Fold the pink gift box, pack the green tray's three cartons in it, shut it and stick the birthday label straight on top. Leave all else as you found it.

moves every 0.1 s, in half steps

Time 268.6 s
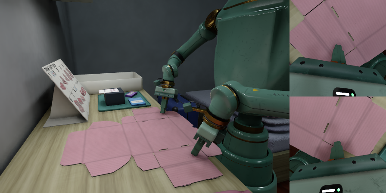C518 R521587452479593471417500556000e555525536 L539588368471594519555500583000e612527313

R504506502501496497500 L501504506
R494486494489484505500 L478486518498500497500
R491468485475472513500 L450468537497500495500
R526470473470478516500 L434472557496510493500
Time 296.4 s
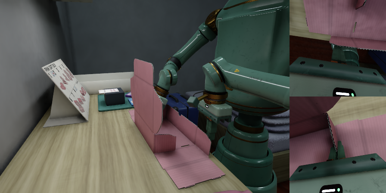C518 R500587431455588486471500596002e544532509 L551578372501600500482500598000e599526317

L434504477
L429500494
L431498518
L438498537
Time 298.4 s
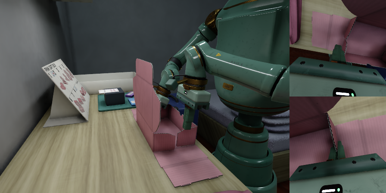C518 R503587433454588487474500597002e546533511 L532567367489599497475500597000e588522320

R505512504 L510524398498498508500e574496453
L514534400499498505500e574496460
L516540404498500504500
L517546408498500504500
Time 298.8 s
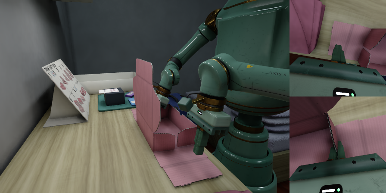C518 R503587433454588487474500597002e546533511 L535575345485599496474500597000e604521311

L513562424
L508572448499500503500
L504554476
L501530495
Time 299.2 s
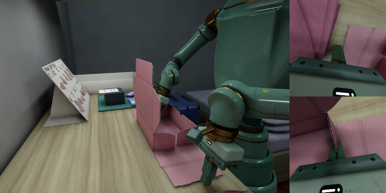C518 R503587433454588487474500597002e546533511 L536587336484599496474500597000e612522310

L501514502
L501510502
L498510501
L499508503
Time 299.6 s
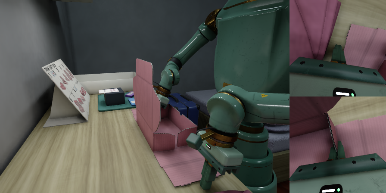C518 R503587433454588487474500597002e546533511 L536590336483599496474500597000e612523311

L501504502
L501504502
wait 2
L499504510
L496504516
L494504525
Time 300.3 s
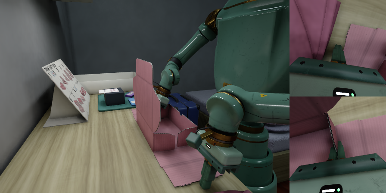C518 R503587434454588487474500597002e546533511 L536590336484599495474500597000e611524311

L494502525
L495502519
hold
hold
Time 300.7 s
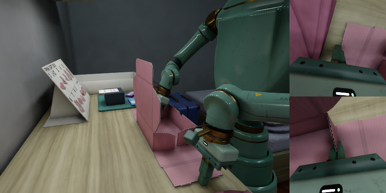C518 R503587434454588487474500597002e546533511 L536590339484599495474501597000e610525312

L495502510
L495500510503498501500
L495494510
L495486510
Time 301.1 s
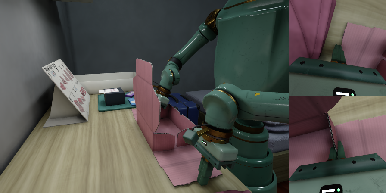C518 R503587434454588488474500597002e546533511 L535589339484599495473501596000e610525312

L496478512
L497472514
L494470518
L494470520
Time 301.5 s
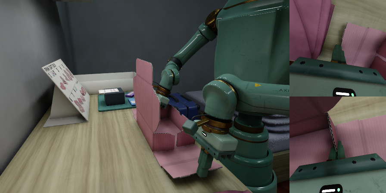C518 R503587434454588488474500597002e546533511 L535583340484599495473501596000e609523311

L493472523
L492474526
L493478527
L495484522
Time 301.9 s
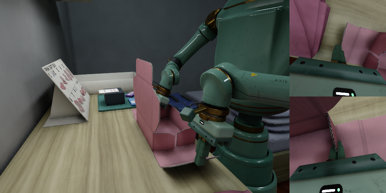C518 R503587434454588488474500597002e546533511 L534577344484599495473501596000e606522311

L502510492
L509534464
L509544464
L507542477
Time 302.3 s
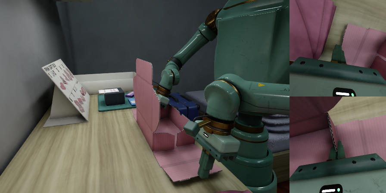C518 R503587434454588488474500597002e546533511 L535585338484599496473500596000e610522310

L504534491
L500526500
L496512509504500502500
L495502515512500504500
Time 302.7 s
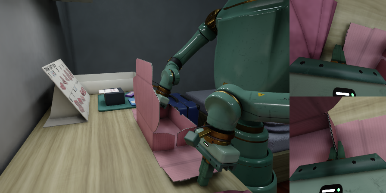C518 R503587434454588488474500597002e546533511 L535589339483598498473497596000e611524311

L497492514519500505500
L496484512525500506500
L495478515529500508500
L494476520527500509500
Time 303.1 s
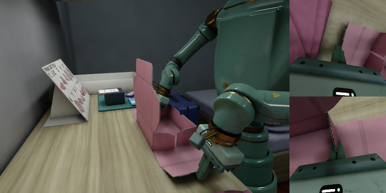C518 R503587434454588488474500597002e546533511 L535586341478596517474478594000e615522309

L492476526520500506500
L489476532
L488480538499500498500
L488490542491500496500
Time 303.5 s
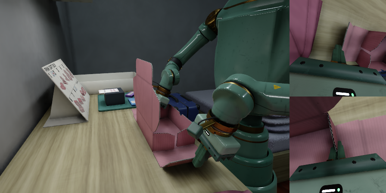C518 R503587434454588488474500597002e546533511 L533580347477595521474473593000e614521308

L489508544485500495500
L488514545485500495500
L488496542492500498500
L491480538500500500500
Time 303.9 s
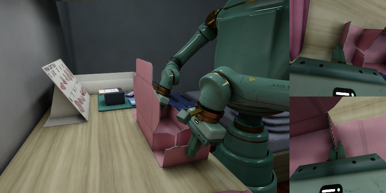C518 R503587434454588488474500597002e546533511 L531579355479597513474481595000e607524312

L491466538508500502500
L487458548518500506500
L485464549520500506500
L484472552520500506540
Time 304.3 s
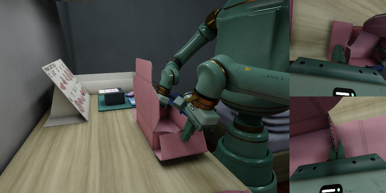C518 R503587434454588487474501597002e546533511 L528571365476594525474469592000e604524313

L486490546515500505540
L487504541511500503540
L488510538505500501515e490522522
L489510535e487522524
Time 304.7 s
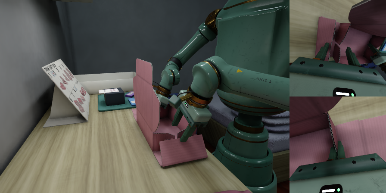C518 R503587434454588488474500597002e546533511 L526571373474592531475463589055e602527317

L490508537
L490504534
L495502522
hold
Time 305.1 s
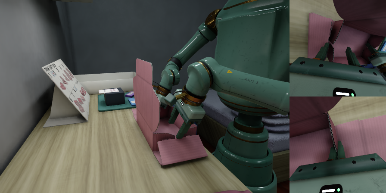C518 R503587434454588488474500597002e546533511 L524572379474592530475463589055e598530321

hold
hold
hold
L494504513500498507500
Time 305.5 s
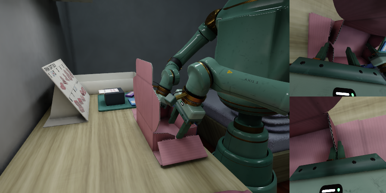C518 R503587434454588488474500597002e546533511 L524572379473591530475463589055e598530321

L489510521496496512493
L489520513484494512500
L491526501473494509483
L491528494467496508500
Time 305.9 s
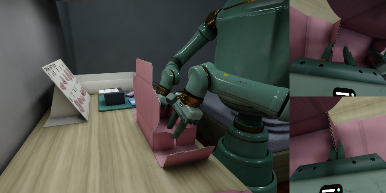C518 R503587434454588488474500597002e546533511 L522577381464592516474474593036e598534326

L491524489466496509500
L491524489467496515500
L491524494470496520500
L490522495472498524500
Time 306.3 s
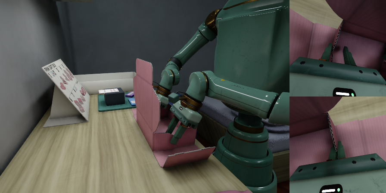C518 R503587434454588488474500597002e546533511 L520582380453588493474494596036e597537331

L491518496475498524488
L496508493486498516500
L501500490496500505490
L503500489
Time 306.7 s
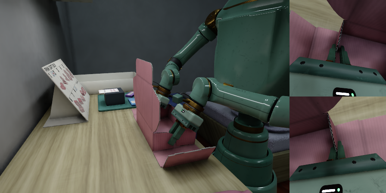C518 R503587434454588488474500597002e546533511 L519584378445582485473500596014e599539333

L503502489500500500493
L502504492
L501506495
L501510497
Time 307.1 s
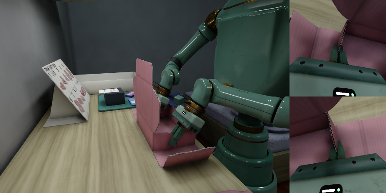C518 R503587434454588488474500597002e546533511 L520584376445582485473500596004e600539331

L499512498
L500512500500500500497
L500510500500500500505
L500514496
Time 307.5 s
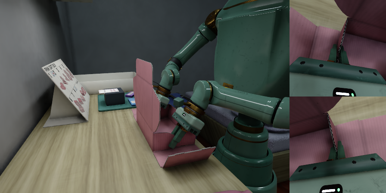C518 R503587434454588488474500597002e546533511 L520586377445582485473500596009e600539332

L498514497
L499514498
L498516497
L498518497
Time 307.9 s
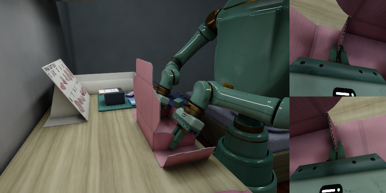C518 R503587434454588488474500597002e546533511 L520587377446583485473499596009e600539332

L498518497
hold
hold
hold
L496510498
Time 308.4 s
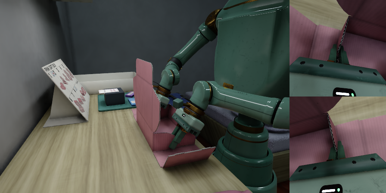C518 R503587434454588488474500597002e546533511 L520587377447583486473499596009e600539332

L496502498
R508510502 L496494498
R511510503 L496490498498500504503e499494494
L497490499498500504503
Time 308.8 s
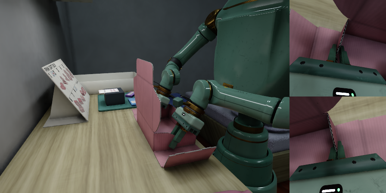C518 R503587434454588488474500597002e546533511 L520585376446583485473500596012e600539331

R508508502 L500494500499500503495
hold
L500500500500500500505
hold
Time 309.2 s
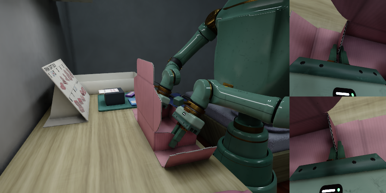C518 R504587434454588488474500597002e546533511 L520585376445582485473500596009e600538331

hold
hold
hold
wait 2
L500504500
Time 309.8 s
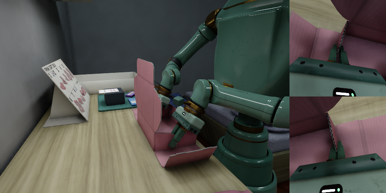C518 R504587434454588488474500597002e546533511 L520585376445582485473500596009e600538331

L500510500
L500512500
L500512500
L500516500
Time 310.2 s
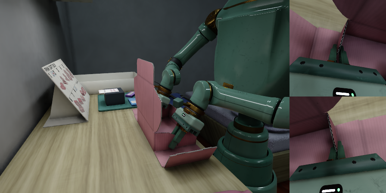C518 R504587434454588488474500597002e546533511 L520586376446583485474500596009e600538331

L500520500
hold
hold
hold
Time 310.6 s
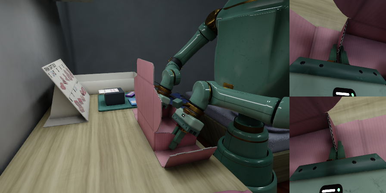C518 R504587434454588488474500597002e546533511 L520587376447583486474500597009e600538332

L499508498
L499500498
R508506502 L499494498
R511506503 L499490498499498505503
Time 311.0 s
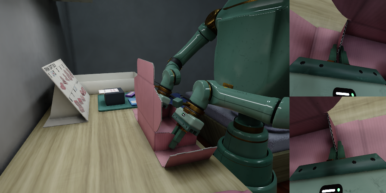C518 R504587434454588488474500597002e546533511 L520586376446583485474500596009e600539332

L499490498499498505503
R505504501 L500494500499500503495
hold
L499500498498500501506
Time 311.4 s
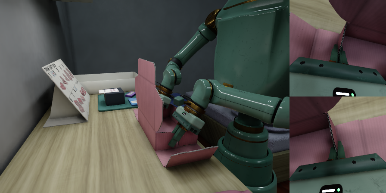C518 R505587434454588488474500597002e547534512 L520585376445582485474500596006e600539331

hold
hold
hold
hold
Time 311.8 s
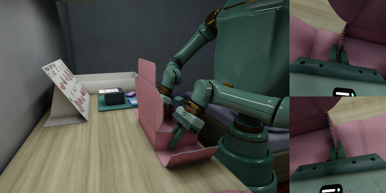C518 R505587434454588488474500597002e547534512 L520585376445582485473500596010e600539331

L500504500
L500510500
L501512502
L501514502
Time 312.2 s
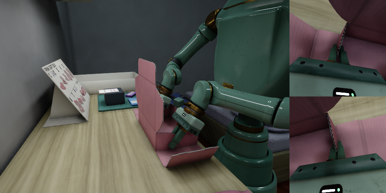C518 R505587434454588488474500597002e547534512 L520586376445582485473500596010e600539332

L500518500
L500520500
hold
hold
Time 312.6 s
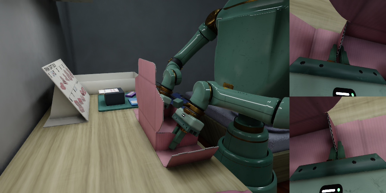C518 R505587434454588488474500597002e547533511 L520587376446583486474500597010e600539332

hold
L497500499500500500500
hold
hold
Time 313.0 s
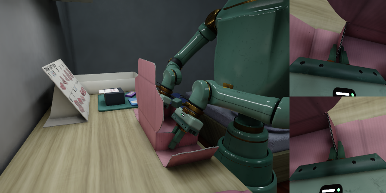C518 R505587434454588488474500597002e547534512 L519586376447584486474500597010e600539332

hold
L500500500500500500500
hold
hold
hold
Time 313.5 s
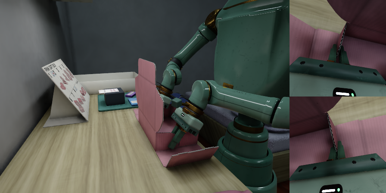C518 R505587434454588488474500597002e547534512 L519586376447584486474500597010e600539332

hold
R501508502 L500500500500500500518
R501510502 L503496501
R501512502 L511482503499498498500
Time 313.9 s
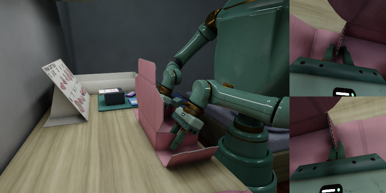C518 R505587434454588487474500597002e547534512 L520585376447584486474500597028e600539332

L522464505501498490500
L527450507504500484500
L526440508505500481500
L526436508505500481500
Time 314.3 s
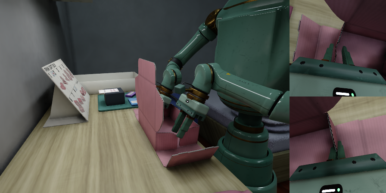C518 R505587434454588487474500597002e547534512 L526574378458590488474500596028e599539332

L526436501506500480472e477490500
L522456463505500478500
L518476426505500478500
L519490409509498480500
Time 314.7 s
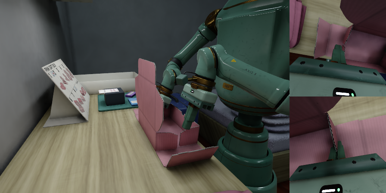C518 R505587434454588487474500597002e547534512 L531566367472596493474499596000e598535327

L518496407510500482500
L518504410512500488500
L518516414515500493500e561482461
L513540433511500495500
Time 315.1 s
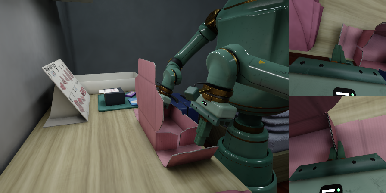C518 R505587434454588488474500597002e547534512 L536568348479598503474492596000e609528315

L508566455508500498500
L503582477
L500586496500500500500
L496564512
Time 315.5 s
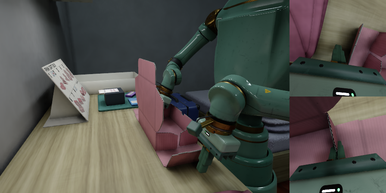C518 R505587434454588488474500597002e547534512 L536586344481598506474489596000e615532318

L493536523
L494514518
hold
L499500503
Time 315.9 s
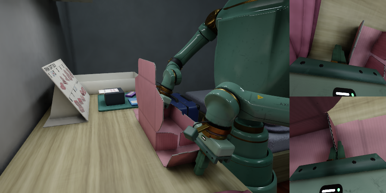C518 R505587434454588488474500597002e547534512 L536589347481598505474490596000e615535320

hold
hold
hold
L499502510
L499504522
